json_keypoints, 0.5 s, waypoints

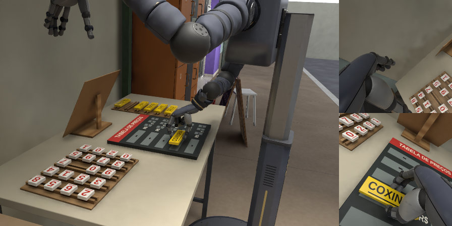R 245 209 904, -2 22 -98, 98 18 2, 34, tips 15 22 124, 24 71 125, 6 71 125, -10 42 56, -22 42 51. L 436 555 1291, 0 0 -100, -100 0 0, 96, tips 15 12 123, 21 -106 124, 4 -106 125, -13 -107 122, -28 -104 102. Base. Camera -164 1169 1344, 40 -86 -32, -89 -44 6
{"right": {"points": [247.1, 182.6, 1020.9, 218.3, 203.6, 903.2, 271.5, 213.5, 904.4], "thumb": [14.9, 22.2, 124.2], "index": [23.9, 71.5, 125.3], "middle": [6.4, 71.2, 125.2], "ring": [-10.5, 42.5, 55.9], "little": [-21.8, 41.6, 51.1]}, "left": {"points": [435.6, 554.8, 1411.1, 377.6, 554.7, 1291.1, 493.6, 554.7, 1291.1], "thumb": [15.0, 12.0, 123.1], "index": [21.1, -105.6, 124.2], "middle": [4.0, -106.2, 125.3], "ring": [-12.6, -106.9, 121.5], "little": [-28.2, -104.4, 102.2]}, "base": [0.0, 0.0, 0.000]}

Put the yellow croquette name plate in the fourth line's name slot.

{"right": {"points": [246.2, 183.0, 1002.5, 225.1, 205.6, 885.0, 263.1, 212.4, 885.8], "thumb": [15.1, 30.4, 122.7], "index": [23.2, 68.4, 124.9], "middle": [6.3, 66.8, 123.9], "ring": [-10.5, 42.4, 56.1], "little": [-21.3, 41.5, 51.1]}, "left": {"points": [435.5, 554.6, 1411.2, 377.5, 554.5, 1291.3, 493.5, 554.5, 1291.2]}, "base": [-0.1, 0.0, 0.000]}
